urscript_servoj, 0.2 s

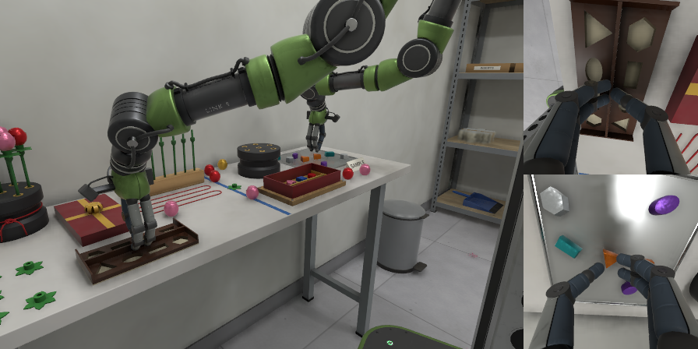R joints 5 11 72 -38 -84 -86, 518 -316 50, 0 4 -100, 7 100 4, 18, tips 0 -18 145, 12 17 147, -12 17 147. L joints 32 23 51 33 -53 115, 554 472 25, -8 3 -100, 95 -29 -8, 0, tips 0 8 144, 12 -8 146, -12 -8 146. Torso joints 777. Base. Camera 63 819 334, 50 -81 -31, -85 -52 -1
servoj([0.0793, 0.1852, 1.2610, -0.6604, -1.4645, -1.5013]) # right
rq_move(220) # right
set_thumb([0.000, -0.018, 0.145]) # right
set_index([0.012, 0.017, 0.147]) # right
set_middle([-0.012, 0.017, 0.147]) # right
servoj([0.5626, 0.3967, 0.8883, 0.5774, -0.9325, 2.0120]) # left
rq_move(255) # left
set_thumb([0.000, 0.008, 0.144]) # left
set_index([0.012, -0.008, 0.146]) # left
set_middle([-0.012, -0.008, 0.146]) # left
set_torso([0.777])
set_base([0.000, 0.000, 0.0000])

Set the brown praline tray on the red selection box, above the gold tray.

servoj([0.0796, 0.1845, 1.2622, -0.6602, -1.4647, -1.5018]) # right
set_index([0.012, 0.017, 0.146]) # right
set_middle([-0.012, 0.016, 0.146]) # right
servoj([0.5606, 0.3829, 0.9376, 0.5628, -0.9611, 2.0371]) # left
set_thumb([0.000, -0.005, 0.138]) # left
set_index([0.012, 0.004, 0.141]) # left
set_middle([-0.012, 0.004, 0.141]) # left
set_base([0.000, 0.000, -0.0001])
